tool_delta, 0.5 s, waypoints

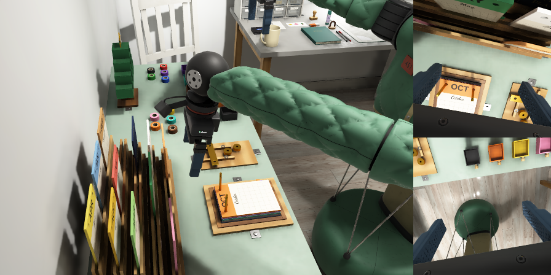R 159 370 1025, 0 100 0, -24 0 97, 110. L -31 528 603, -17 98 -3, -16 0 99, 110. Camera 684, 1 62 78, 100 -1 0

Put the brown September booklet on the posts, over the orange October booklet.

R500500500500500500500 L620557470501570500500
